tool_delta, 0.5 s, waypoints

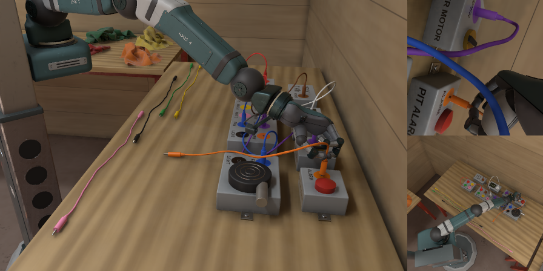R 257 389 645, 26 47 -85, 96 0 29, 0, tips 17 37 106, 19 51 107, 7 43 71. Base. Camera 481, 0 46 89, 100 0 0

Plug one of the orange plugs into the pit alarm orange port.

R509499504500500500501t502514492i503488492m500500495 B500500500
